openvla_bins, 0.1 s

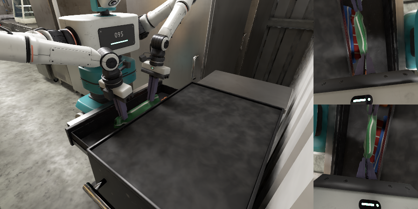R -139 46 721, 7 73 68, 79 38 -49, 5. L -29 -31 842, -16 89 43, -79 -38 49, 5. Base. Camera 1382, 0 -85 -53

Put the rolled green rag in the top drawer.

123 136 134 128 128 128 0 123 136 134 128 128 128 0 128 128 128
